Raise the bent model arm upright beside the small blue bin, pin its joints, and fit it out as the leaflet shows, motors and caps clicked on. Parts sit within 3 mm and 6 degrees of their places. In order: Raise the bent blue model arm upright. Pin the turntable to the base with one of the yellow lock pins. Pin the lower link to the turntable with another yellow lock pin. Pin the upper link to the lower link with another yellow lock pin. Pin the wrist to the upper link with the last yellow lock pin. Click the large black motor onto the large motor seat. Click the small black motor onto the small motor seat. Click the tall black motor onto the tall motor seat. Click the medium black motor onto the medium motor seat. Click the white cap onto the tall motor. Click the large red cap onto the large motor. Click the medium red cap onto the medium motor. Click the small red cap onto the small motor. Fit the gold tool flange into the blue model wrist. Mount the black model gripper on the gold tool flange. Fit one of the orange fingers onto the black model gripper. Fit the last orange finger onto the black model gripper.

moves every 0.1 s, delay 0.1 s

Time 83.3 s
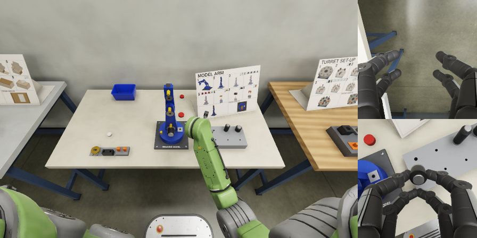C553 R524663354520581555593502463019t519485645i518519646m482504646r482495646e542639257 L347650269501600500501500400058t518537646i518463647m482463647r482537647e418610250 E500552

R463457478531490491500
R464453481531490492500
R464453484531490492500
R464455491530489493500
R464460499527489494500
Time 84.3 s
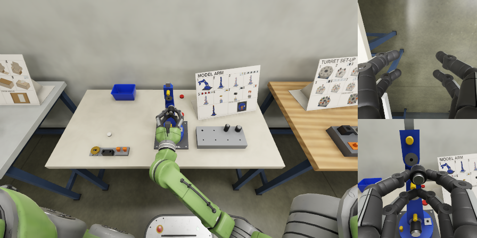C553 R488623353504503600600500496019t519485645i518519646m482504646r482495646e545643244 L346650269500600500501500400058t518537646i518463647m482463647r482537647e418610250 E500552

R497497516
R500500509501499500500
hold
hold
R501499499
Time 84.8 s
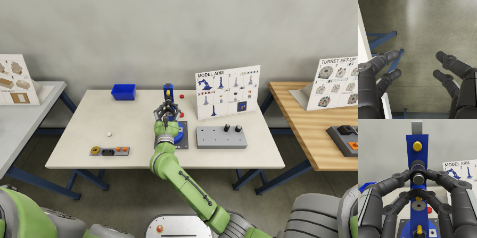C553 R486622358501500600600500499019t519485645i518519646m482504646r482495646e542644247 L347650269500600500501500400058t518537646i518463647m482463647r482537647e418610250 E500552

hold
R501499501
R501499503
R501499504
R501499503499500500500
R501499503
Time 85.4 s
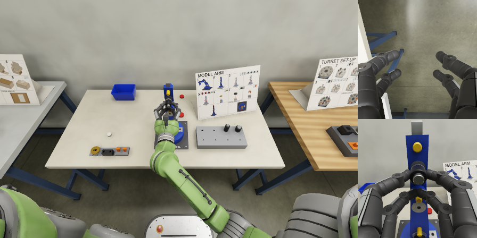C553 R486622360501500600600500499019t519485645i518519646m482504646r482495646e541643248 L347650269500600500501500400058t518537646i518463647m482463647r482537647e418610250 E500552

R501499503
hold
hold
Rt499531482i501454469
hold
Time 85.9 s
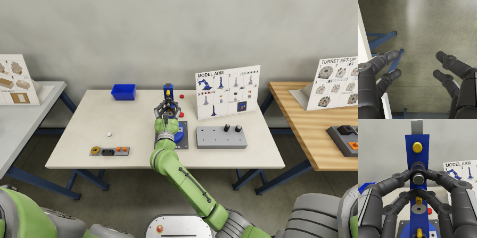C553 R486622361501501600600500499019t519485645i518519646m482504646r482495646e540643249 L346650269500600500501500400058t518537646i518463647m482463647r482537647e418610250 E500552

hold
R501500502
R501500504
R501500505
R501500505
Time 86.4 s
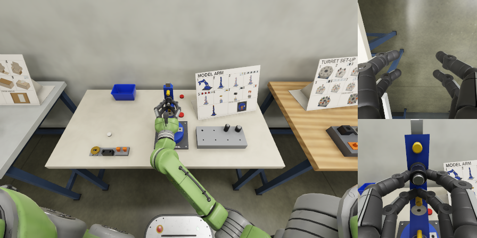C553 R486622362501501600600500499019t518485645i518519646m482504646r482495646e540643249 L346650269500600500501500400058t518537646i518463647m482463647r482537647e418610250 E500552

R501500505
R501500506
R501500505500500500500
hold
hold
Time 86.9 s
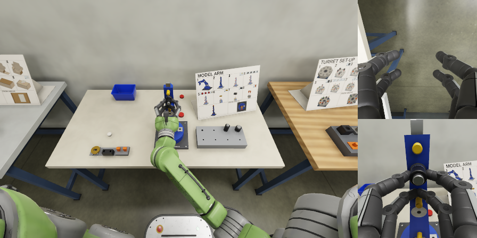C552 R486622364501500600600500499019t518485645i518519645m482504646r482495646e539643251 L346650269500600500501500400058t518537646i518463647m482463647r482537647e418610251 E500552

R501500504t501517493i500474489m500475485r500524486
R501500502t500499500i500499500m500499500r500501500
Ri500501500m500501500r500499500
Rt500499500i500501500m500501500r500499500
Rt500499500i500501500m500501499r500499499
Rt500498500i500501500m500502499r500499499
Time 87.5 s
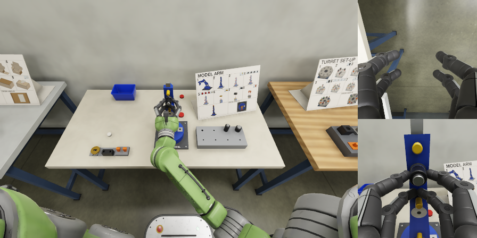C553 R486622364501500600600500499024t518482646i518521646m482506647r482492647e539643250 L346650269500600500501500400058t518537646i518463647m482463647r482537647e418610250 E500552

Rt500490500i500508500m500512500r500488500
Rt500489500i500511500m500518500r500483500
Rt501493500i500508500m500516500
Rt501499500i500502500m500510500r500491500
Rt500503500i500498500
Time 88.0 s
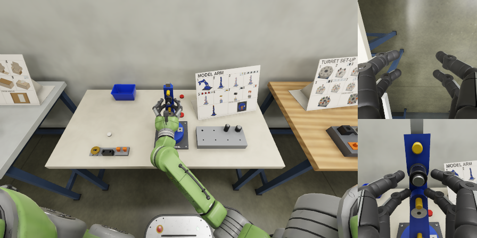C553 R486622364501501600600500499043t518472646i518531646m482521646r482478646e539643250 L347650269500600500501500400058t518537646i518463647m482463647r482537647e418610250 E500552

Ri500496500
R501500497i500496500r500499500
R501500489
R502500479t500498500i500500501m500502500r500498500
R507503472497502501500
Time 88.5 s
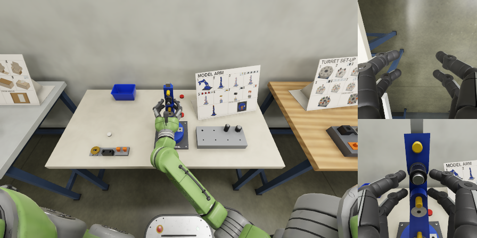C553 R486622362501501600600500499037t518474646i518527646m482525646r482474646e540643249 L347650269501600500501500400058t518537646i518463647m482463647r482537647e418610250 E500552

R516509469494504501500
R529518471487508502500t500500501
R539527475480511502500
R542534487474512504500
R541539500471512506500
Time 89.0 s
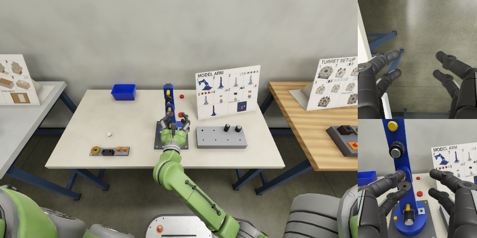C553 R497630348510519598599501489040t518473647i518528647m482527646r482473646e548643242 L347650269501600500501500400058t518537646i518463647m482463647r482537647e418610250 E500552

R539540510469512507500
R536539514469512508500
R537536517471513511500
R541533519473516513500
R545527521475520515500
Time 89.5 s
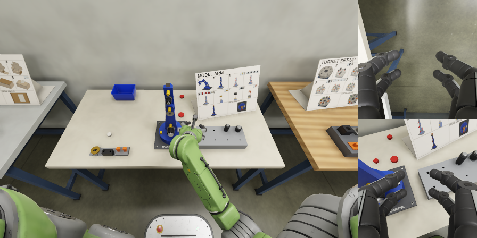C553 R517652352522567571594503467039t518473647i518528647m482527646r482473646e543640248 L346650269501600500501500400058t518537646i518463647m482463647r482537647e418610250 E500552

R547522521478524517500
R550515522482529518500
R552511522485532519500
R553508522486534519500
R553508521487534519500
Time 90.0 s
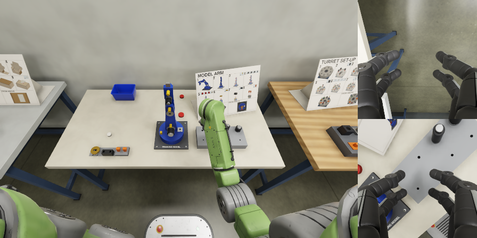C553 R542664362518594530567511426039t518473647i518528647m482527646r482473646e542633272 L346650269501600500501500400058t518537646i518463647m482463647r482537647e418610250 E500552

R553507521488534519500
R552508520488534518500
R544506517490528515500
R533504512493521511500
R518502506497512506500
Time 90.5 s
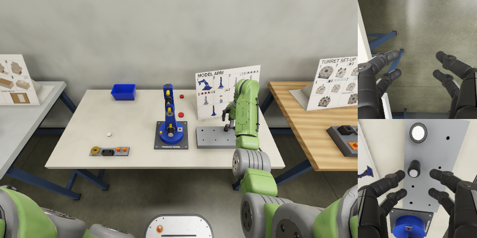C553 R568669372494600502510503401039t518473647i518528647m482527646r482473646e557621296 L346650268500600500501500400058t518537646i518463647m482463647r482537647e417610250 E500552

R506500501
Re499505502
R500499499
hold
R500501499
